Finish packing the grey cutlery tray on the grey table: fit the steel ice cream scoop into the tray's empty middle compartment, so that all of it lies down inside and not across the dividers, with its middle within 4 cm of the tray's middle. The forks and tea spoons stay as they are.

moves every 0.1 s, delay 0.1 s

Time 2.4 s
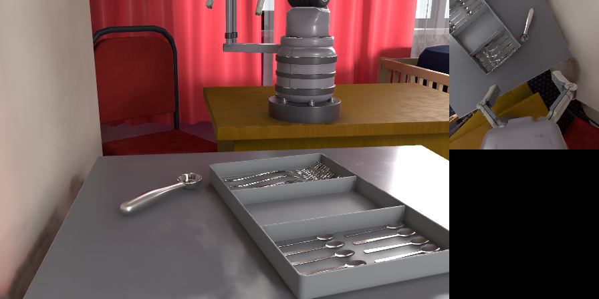C518 R504505502481590462402486517092

hold
R498503497500501500500
R496508492500502501500
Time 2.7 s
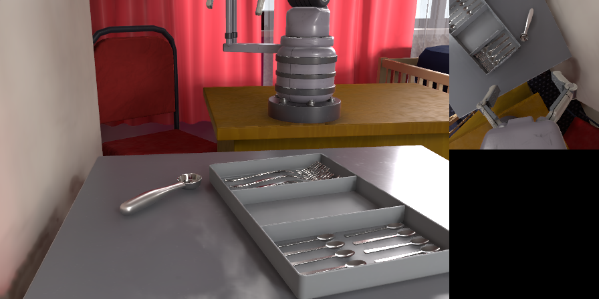C518 R504505502480590462402486517092

R492516485499504502500
R488524477498506503500
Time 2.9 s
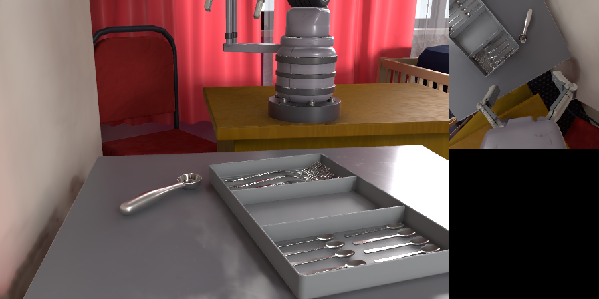C518 R503507500479590462403485518092

R484531470497509504500
R482536466495510505460
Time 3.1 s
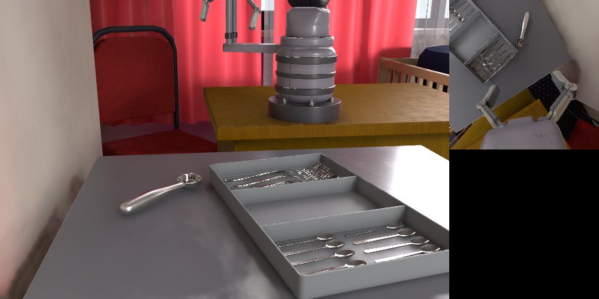C518 R499513494475589462404483524092

R481539464493509505460
R481539464492509505460
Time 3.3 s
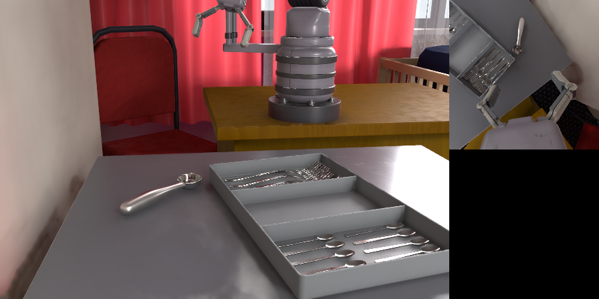C518 R495522486469586461407481532090

R481540464491509505461
R481540465490508505500
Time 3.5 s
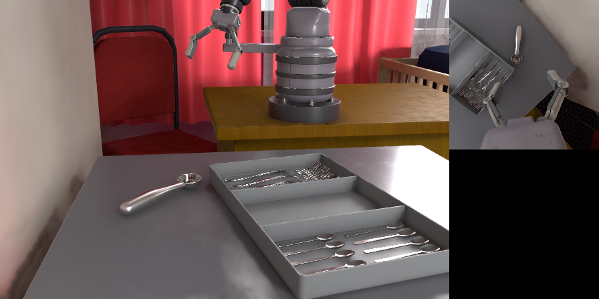C518 R491530479463583458410480539075

R482541465489507505500
R481541466488507505500
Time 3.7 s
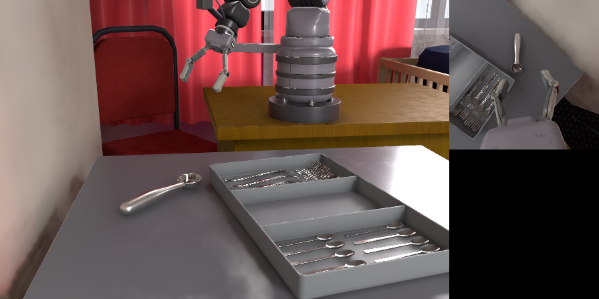C518 R487539471457578454414480546057

R481541467486507505500
R482541466485506505500
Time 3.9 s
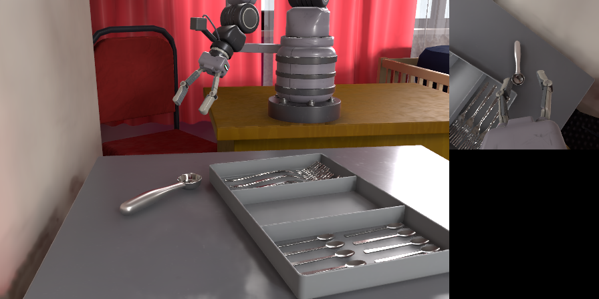C518 R483548464452572450417481552048

R484538469486505504500
R486534474487504504500
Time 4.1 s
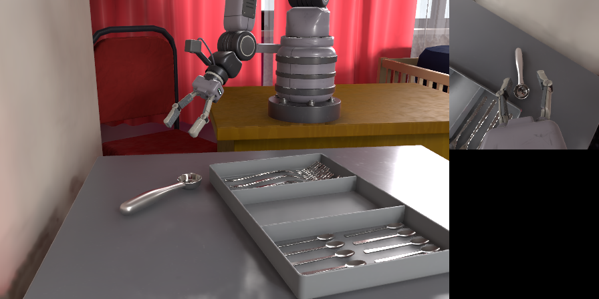C518 R479557457447565445420484558048

R489525481489503503500
R493515488493502502500
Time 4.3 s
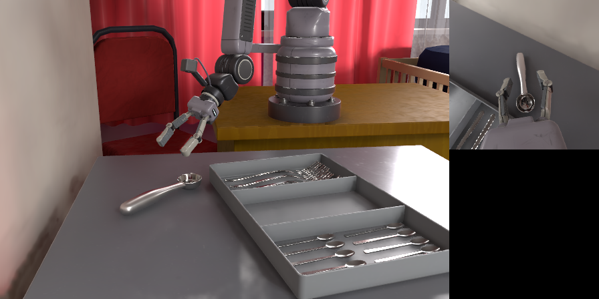C518 R476564452444558441422487561048

R496507494496501501500
hold
